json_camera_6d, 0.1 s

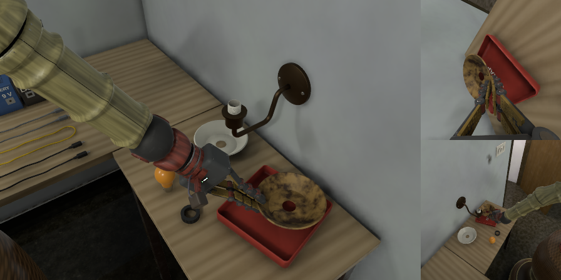R 98 128 728, 73 47 49, -68 56 48, 3. Camera 662, -5 -73 -68
{"arm": {"position": [0.098, 0.128, 0.728], "rotation": [0.047, 0.684, -0.728, -0.678, 0.557, 0.479], "gripper": 0.003}}

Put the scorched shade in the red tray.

{"arm": {"position": [0.094, 0.128, 0.729], "rotation": [0.047, 0.684, -0.728, -0.675, 0.559, 0.482], "gripper": 0.000}}
